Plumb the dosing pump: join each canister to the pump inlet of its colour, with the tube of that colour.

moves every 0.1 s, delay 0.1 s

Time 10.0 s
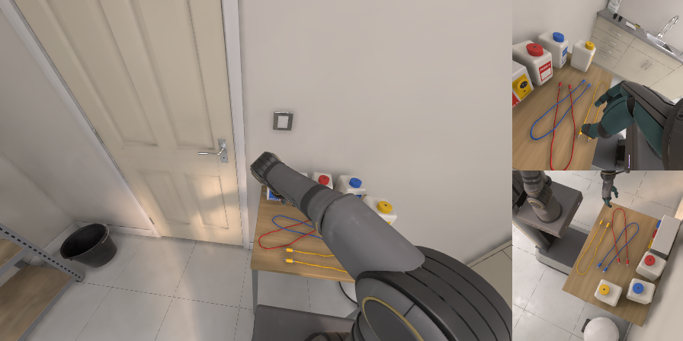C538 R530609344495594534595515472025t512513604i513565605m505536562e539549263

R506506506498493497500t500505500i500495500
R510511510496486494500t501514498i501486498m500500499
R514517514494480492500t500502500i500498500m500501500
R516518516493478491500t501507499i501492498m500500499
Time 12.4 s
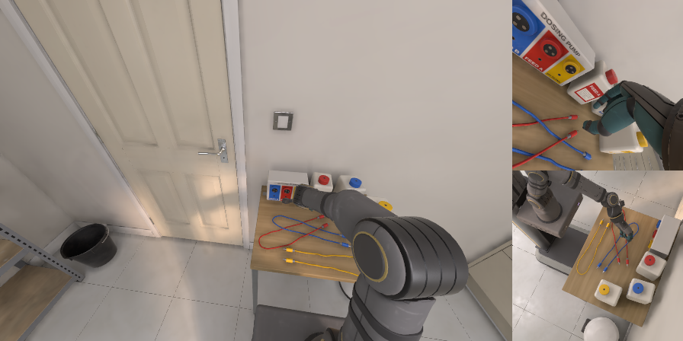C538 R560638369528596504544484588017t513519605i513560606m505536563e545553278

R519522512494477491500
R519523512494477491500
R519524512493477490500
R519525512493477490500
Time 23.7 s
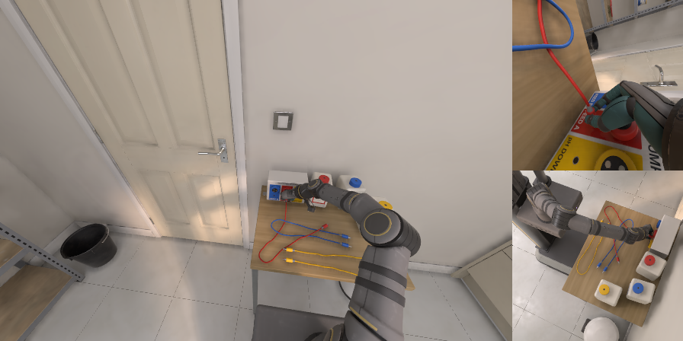C538 R538661399506586551401500512003t515528604i514549606m506538553e574586305

R501501500
Rt500519493i502482492
R501500500t500507498i500493498
Rt500499500i499500500
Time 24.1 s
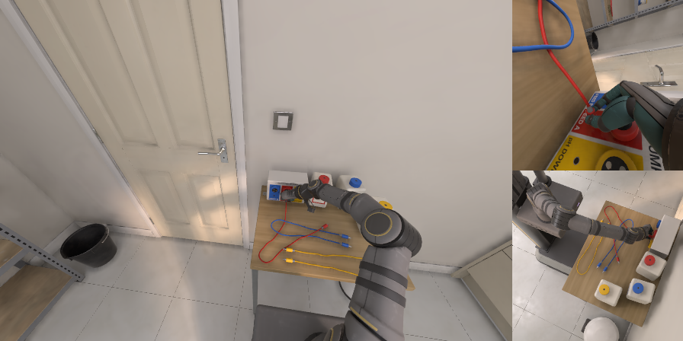C538 R538662398506585552401500513003t514528604i515549606m506538553e574586304

Rt501499500i498501500
Rt501498500i499501500
Rt501498500i500502500
Rt500495500i499506499m500500501
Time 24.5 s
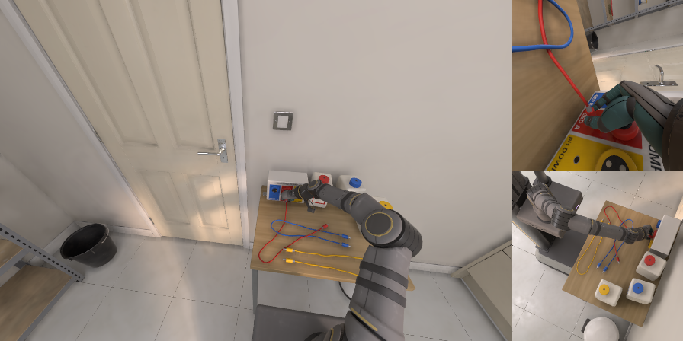C538 R538662398507585552401500513007t515525605i514552607m506538553e574586304

Rt499496500i499506499m500499505
Rt498498500i498504499m500498506
Rt498501500i499501500m500499506
R500500499m500500505
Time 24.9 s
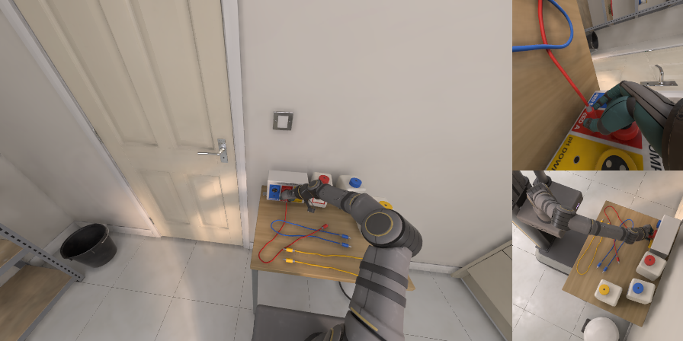C538 R538662398507585552401500513012t514522605i513557605m506536557e574586304

R499500494i500499500
R499501489
R498501486m500500502
R499501488
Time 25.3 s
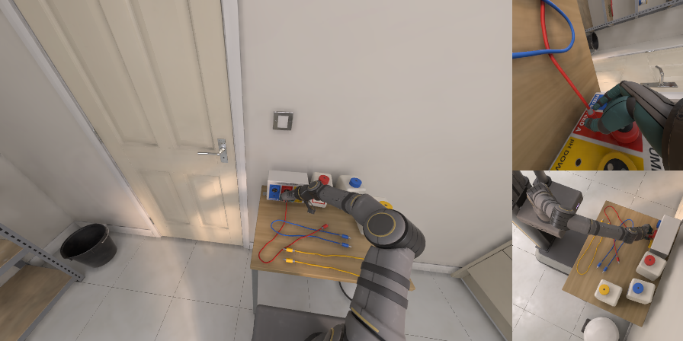C538 R537662396507585552401500513011t513523605i513556606m506537561e575585303

R499500492
hold
hold
Rt500502500i500497500
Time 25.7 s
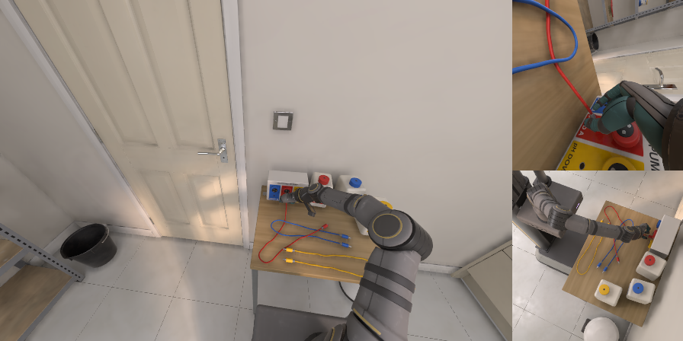C538 R537662394507585552401500513011t513523605i513556606m506536562e576584302

Rt500506498i500493498m500500499
Rt500502500i500497500m499500500
Rt500508498i501493498m500500499
Rt500499501i500502501m500500501
hold
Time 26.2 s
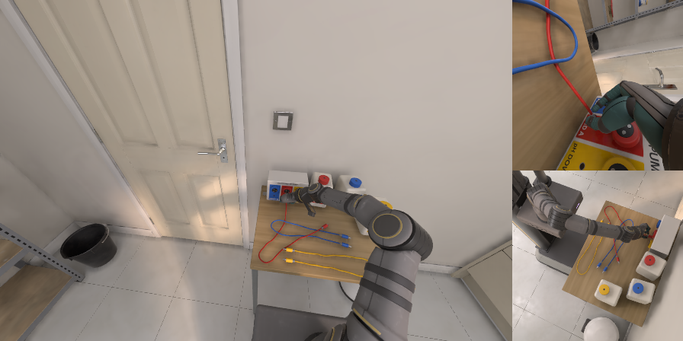C538 R537662394507585552401500513004t513527604i513551605m505536562e576583302

hold
hold
hold
Rt500505500i500495500
R500500500
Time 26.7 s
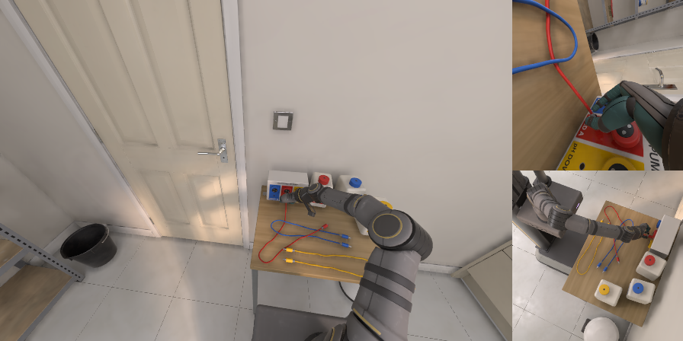C538 R537662394507585552401500513006t513526605i513553606m506536563e576584302

Rt500506500i501494500
Rt500505500i501494500
Rt500501500
Rt500505498i501494498m500500499
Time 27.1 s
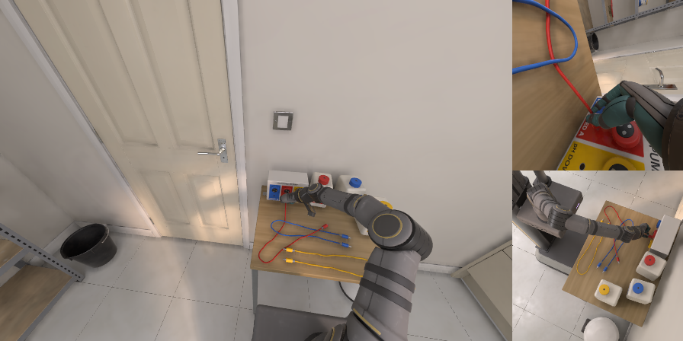C538 R537662394507585552401500513000t513531605i514548606m506536563e576584302

Rt500509496i501491496m500500497
Rt501515495i502486495
Rm500500497
Rm500500497
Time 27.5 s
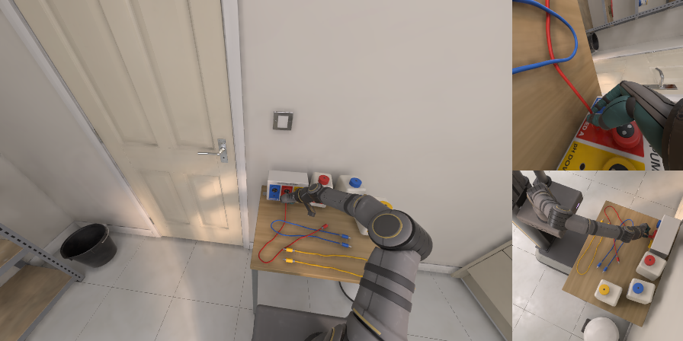C538 R537662394507585552401500513000t513531605i513547606m506536560e576584302

hold
Rm500500497
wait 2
R502499504t502520492i504481491m500500497
R504499507t503526488i505475487
R505500508t503527488i505475487
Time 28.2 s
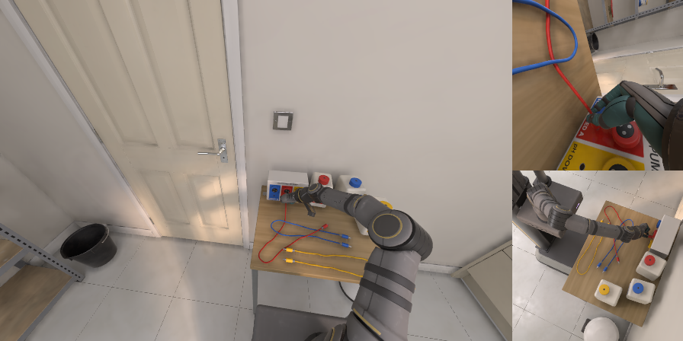C538 R537662394507585552401500513000t513531605i513546606m506537556e576584302

R505501509m500501498
R506502509
R506501510
R507498510
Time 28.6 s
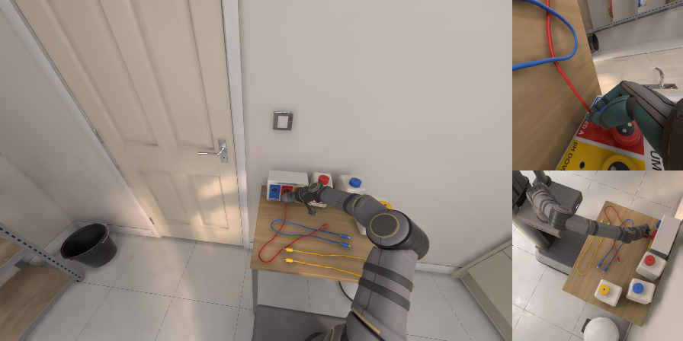C538 R537662395506586551401500512000t515532605i514546606m506537553e576585303

R507495511
R508495512
R508497512
R509501513
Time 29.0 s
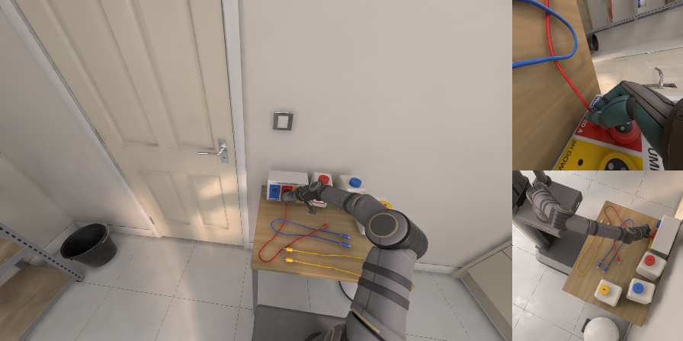C538 R538661396506586551401500511000t516532605i514547606m506538553e576585304

R509503514
R510504514
hold
R508501513
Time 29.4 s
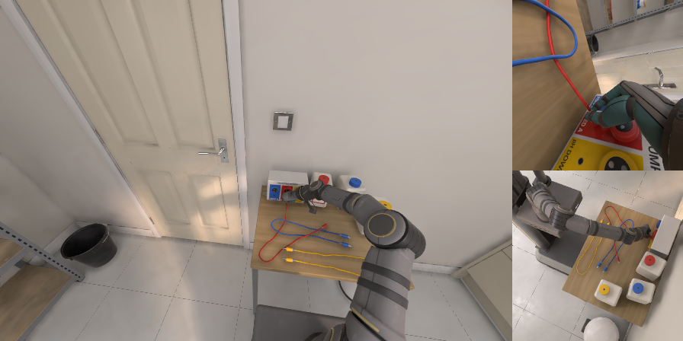C538 R539662397505586550401499511000t517533605i515547606m506538553e576586305

R506499510
R503499507
R501500503
R501500502
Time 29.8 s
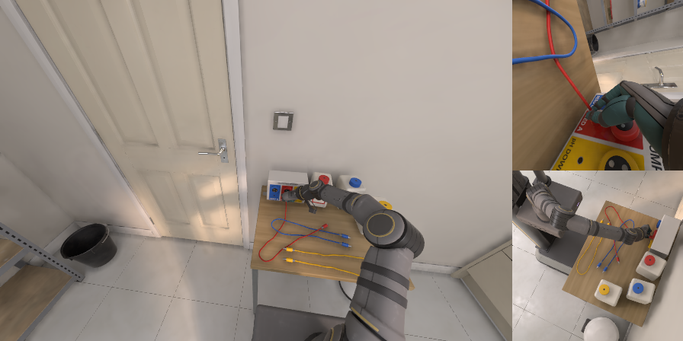C538 R539662397505586551401500511000t516534604i515549607m506538553e576586305

hold
hold
hold
R500500501
R498500499t501523488
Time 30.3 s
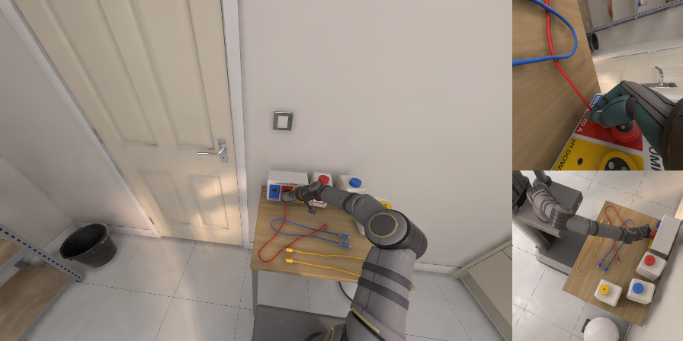C538 R538662396506586551401500512000t515534604i514548607m506538553e575585303

Rt500516493i503480491m500500502
Rt498500498i500496497m500499503
Rt498490500i499507499m500499508
Rt498489500i499510499m500499505
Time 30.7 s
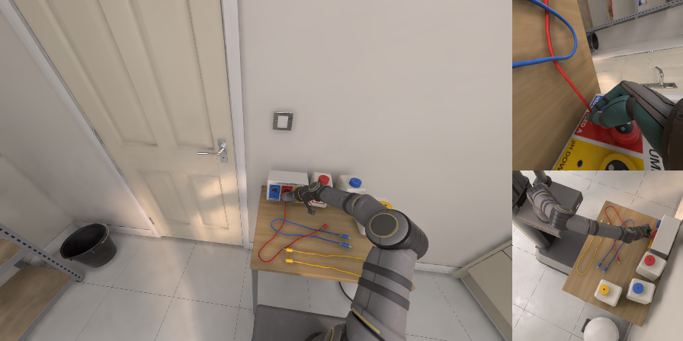C538 R537662396507585552401500513000t514532605i514548606m506537554e575585303

Rt498489500i499510500
Rt499494500i499505500m500500502
Rt500499500i500501500
R500499499t500499500i500501500
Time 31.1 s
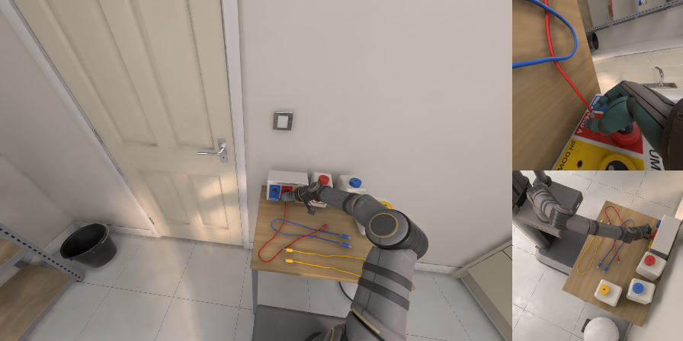C538 R537662396507585552401500513013t512521604i512557605m506536559e575584303

R500496497m500500502
R499492495
R499487492
R499483490
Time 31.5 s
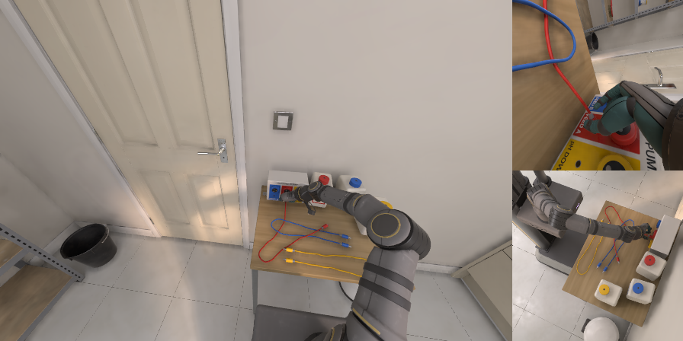C538 R537661395507585552401500513014t512520604i513558605m506536562e575584302

R499480489
R498480489
R499486492
R500492495
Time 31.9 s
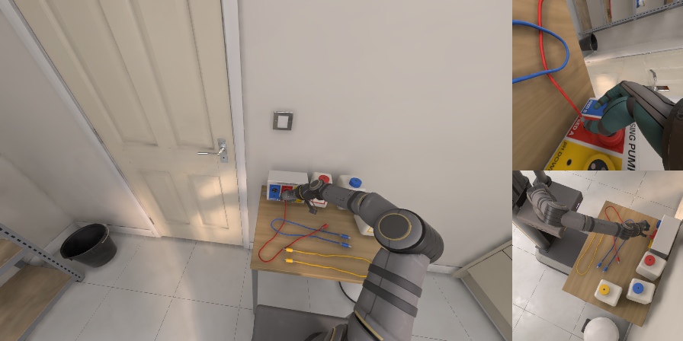C538 R537655391507585552401500513015t512520604i512559605m506536562e576579298

hold
hold
hold
R500494499498508501500t500498500i500502500
R501489498496517501500
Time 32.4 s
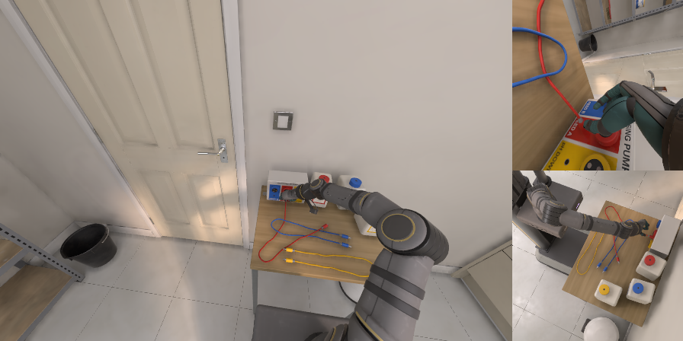C538 R536654390507585552401500513015t512520604i512559605m506536562e576577297

R501485497494525502500i500501500
R501484495492529502500
R502484495492530503500
R503484494492531504500
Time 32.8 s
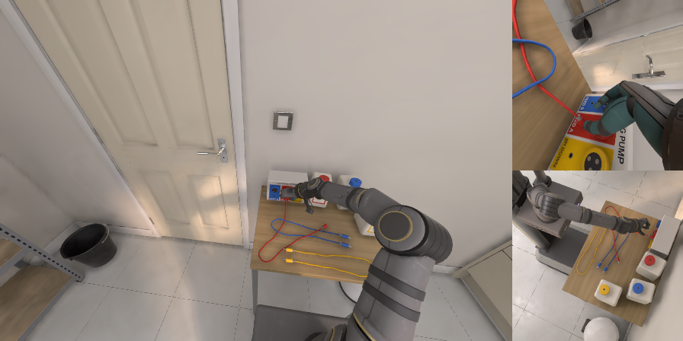C538 R537650389516588544406500534017t512519604i513560605m506536562e570570295

R505484494493531504500
R506485494494531505500
R506486494494531505500
R507487493495531506500
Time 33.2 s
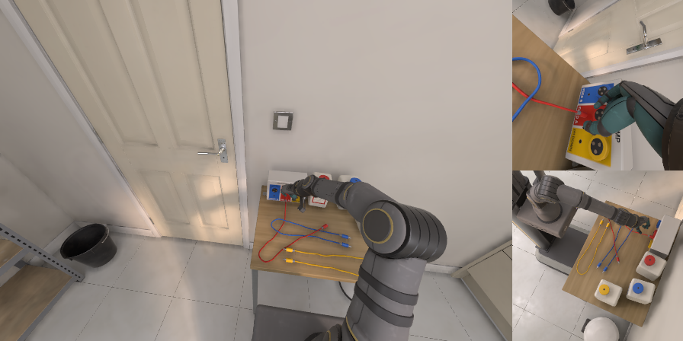C538 R538645387525592530423500564017t512519604i513560605m506536562e557562291

R508488493495531507500
R509489493496531507500
R509490492496531507500
R510491492497531507500
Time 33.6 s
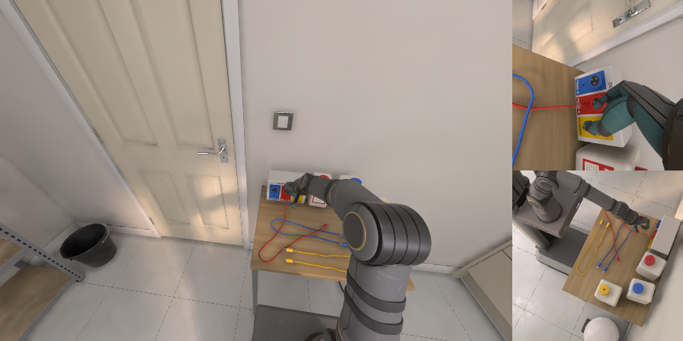C538 R541642384525595515449500586017t512519604i513560605m506536562e546558288

R511492491497532508500
R512493492498532508500
R512494491499532508500
R512495491500531508500
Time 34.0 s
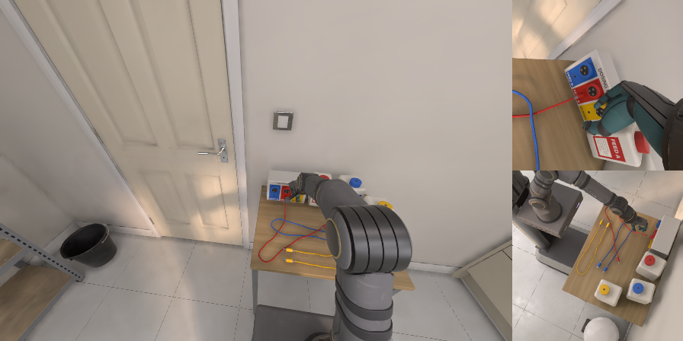C538 R544639381521598504481500598017t512519604i513560605m506536562e537556285

R512496490500531508500
R513497490501531509500
R513498490502531508500
R513499490503531508500e478503496
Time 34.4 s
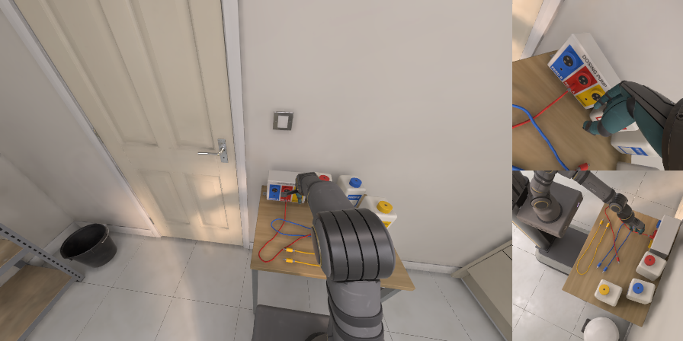C538 R547638378512599498516500599017t512519604i513560605m506536562e531556283

R513500490503531508500
R513501490503532508500
R513502490504532507500
R513503489505531506500
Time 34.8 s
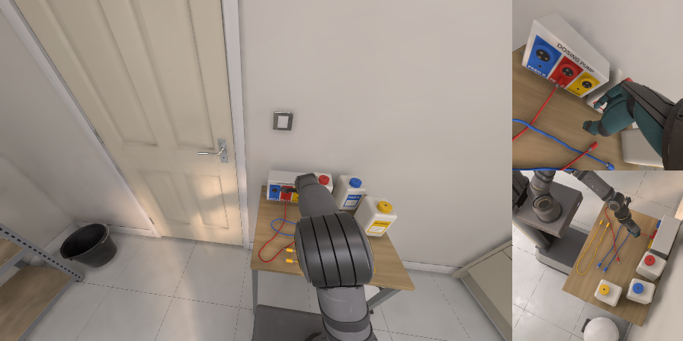C538 R551638374502600499549500587017t512519604i513560605m506536562e525557281

R513504489506531506500
R513505489506531506500
R513506490506531505500
R512506490506531504500
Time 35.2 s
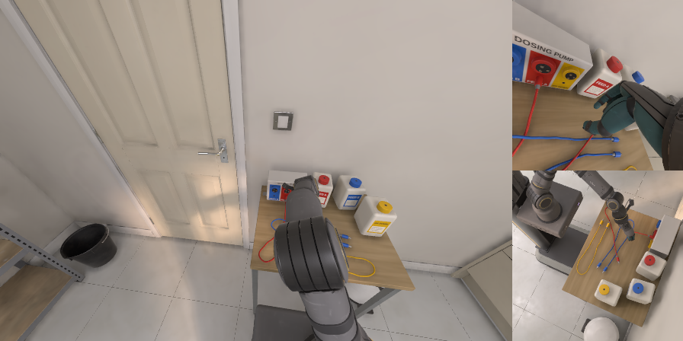C538 R555639371495600506576500565017t512519604i513560605m506536562e518560281

R511507490507531504500
R511508490508531503500
R511509491508531503500
R511510491508531502500
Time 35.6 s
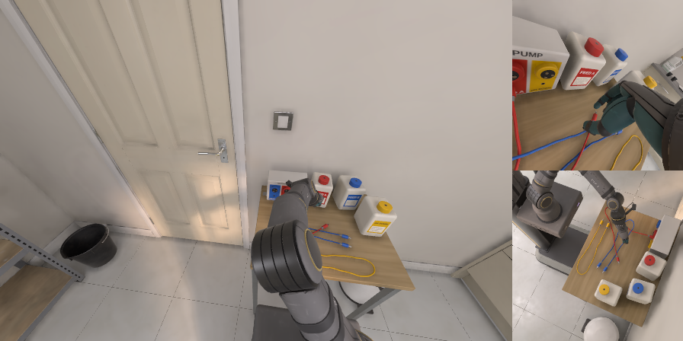C538 R558641368494599515593500536017t512519604i513560605m506536562e510564282

R511511491508531501500
R510512492508531500500
R510513492508531500500
R509514493508530499500
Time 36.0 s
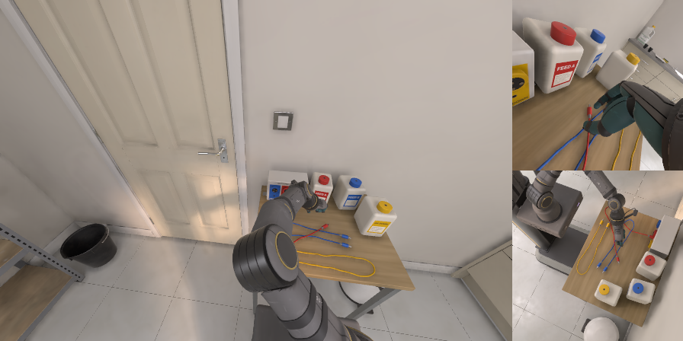C538 R562645365500597525600500501017t512519604i513560605m506536562e503572285

R508514493508530499500
R508515494508531498500
R507516495507531497500
R507517496507531496500
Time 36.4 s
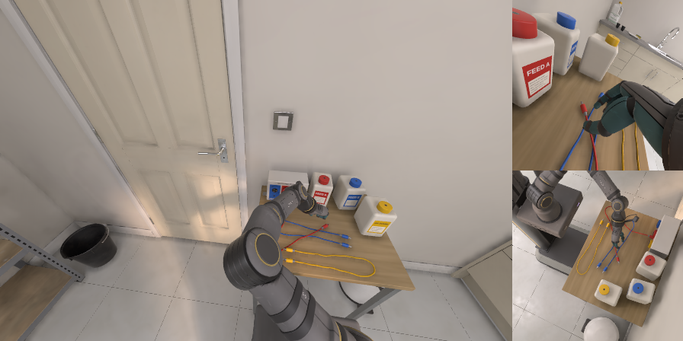C538 R564649363511594533595500468017t512519604i513560605m506536562e498581289

R506518496507531496500
R506518497507531496500
R505518498506529495500
R505517499505526495500
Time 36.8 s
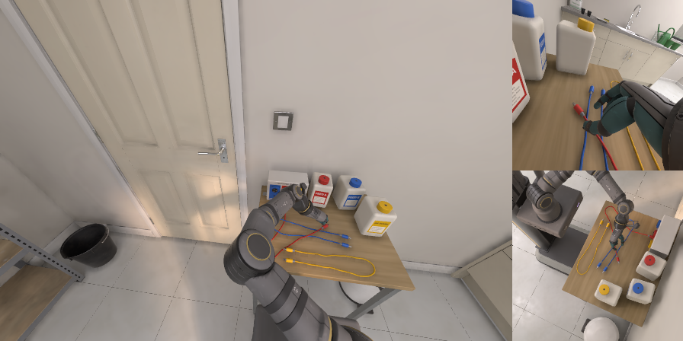C538 R567655362527590533578500437017t512519604i513560605m506536562e496592295

R504515499503522496500
R503512499502517497500
R502507500502511498500
R501504500501505499500
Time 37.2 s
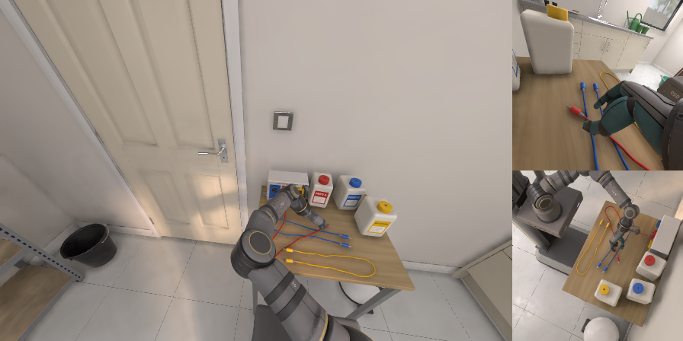C538 R568660361540587528558500419017t512519604i513560605m506536562e498600301

hold
R501500500
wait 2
R506501501500501500500
R512503503
